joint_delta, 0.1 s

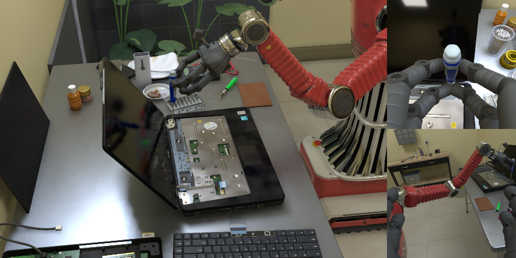R joints 78 36 2 130 117 -76 102, 393 -113 1068, 6 99 -12, 99 -8 -13, 126, tips 18 -74 147, 18 74 147, -18 74 147, -18 -74 147. L joints 85 33 -12 81 30 -87 95, 810 437 904, 80 7 -59, 6 -100 -4, 12, tips 18 14 146, 18 -15 146, -18 -5 145, -18 4 145. Torso joints 150. Camera 861 1524 1582, -6 -80 -60, -100 10 -3

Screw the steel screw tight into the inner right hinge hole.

R499500501500500500500500 L529429440488263428762488t500468481i501547465m500542464r500458464
